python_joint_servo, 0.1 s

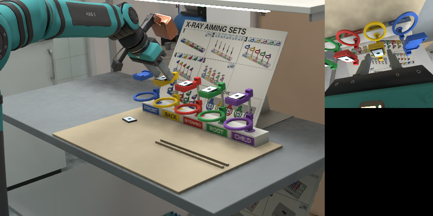R joints -45 0 100 -22 45 35, 614 473 157, 59 22 -77, -35 94 0, 47. Camera 92 -961 545, 32 90 -31, 94 -35 -4
arm.servo_j([-0.790, 0.003, 1.745, -0.383, 0.790, 0.616])
arm.gripper.move(0.047)

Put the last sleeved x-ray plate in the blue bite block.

arm.servo_j([-0.798, -0.007, 1.749, -0.413, 0.800, 0.646])
